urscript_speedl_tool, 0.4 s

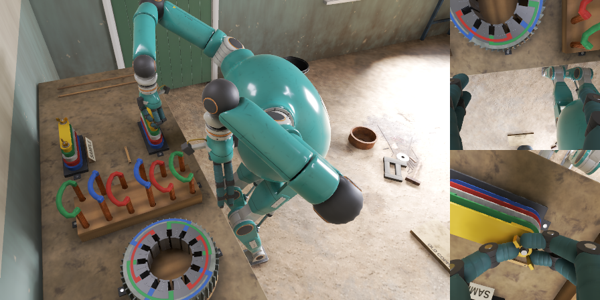R -239 728 873, -1 100 1, 74 1 -67, 5, tips 0 -15 130, 12 3 129, -12 11 132. L 3 575 491, 0 100 0, -25 0 97, 126, tips 0 75 145, 12 -74 147, -12 -74 147. Base. Camera 846, 2 70 71, 100 -3 0

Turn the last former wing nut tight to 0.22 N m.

speedl(in_tool([0.000, -0.001, 0.000, -0.02, 0.01, 0.33]), a=5) # right
rq_move(255) # right
set_thumb([0.000, 0.000, 0.000]) # right
set_index([0.000, 0.002, 0.003]) # right
set_middle([0.000, -0.002, 0.000]) # right
speedl(in_tool([0.000, 0.000, 0.000, 0.00, 0.00, 0.00]), a=5) # left
rq_move(0) # left
set_thumb([0.000, 0.000, 0.000]) # left
set_index([0.000, 0.000, 0.000]) # left
set_middle([0.000, 0.000, 0.000]) # left
set_base([0.000, 0.000, 0.000])
